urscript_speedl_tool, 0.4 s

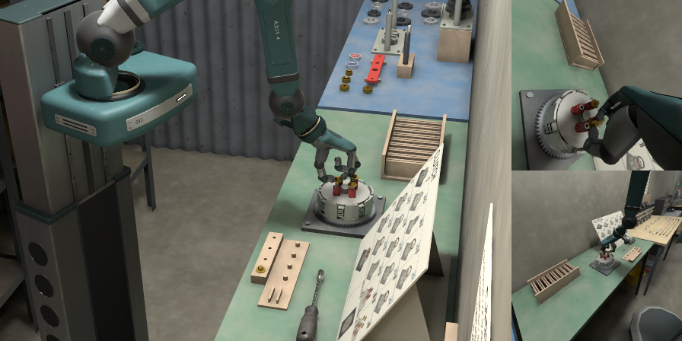R 166 941 1561, 6 98 -20, 95 0 31, 7, tips 18 31 107, 18 61 108, 7 45 63. Base. Camera 1041, -1 50 86, 100 2 0

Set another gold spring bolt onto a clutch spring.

speedl(in_tool([0.004, 0.000, 0.013, 0.00, 0.00, 0.00]), a=5)
rq_move(255)
set_thumb([0.000, 0.000, 0.000])
set_index([0.000, 0.000, 0.000])
set_middle([0.000, 0.000, 0.000])
set_base([0.000, 0.000, 0.000])
